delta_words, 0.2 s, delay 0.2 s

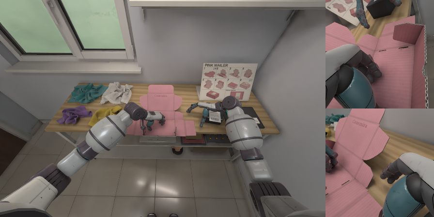R 229 698 506, -45 86 -26, -48 1 88, 119, tips 21 -14 152, 30 130 153, 5 130 154. L -48 733 458, 0 100 0, -84 0 -54, 70, tips 21 -13 153, 30 -105 154, 6 -102 154. Base. Head 1 50. Camera 1515, 0 76 65, 100 0 0

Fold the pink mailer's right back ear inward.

R left 28 down 19 away 18 tipaway 0t500500500m500500500 L left 5 down 20 near 3 tipnear 1 tipleft 2 open 1t500501500i500503500m500499500 B500500500
